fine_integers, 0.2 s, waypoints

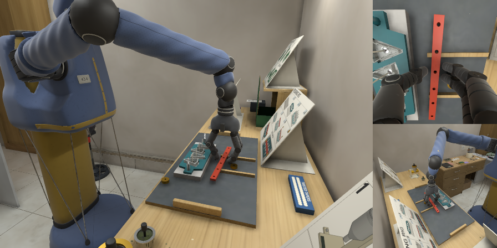R 882 -129 39, 0 0 -100, 100 -6 0, 32, tips 0 -28 177, 15 26 178, -15 27 178. Base. Camera 994 -902 428, -31 90 -31, 95 32 -2
88198,-12869,3864,-22853,-21541,15,3172,0,-2776,17672,1517,2632,17786,-1517,2661,17838,0,0,0

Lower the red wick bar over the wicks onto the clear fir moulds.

88216,-12878,3827,-22772,-21470,-54,2154,0,-2287,17672,1517,2237,17785,-1517,2029,17838,-5,-5,-6
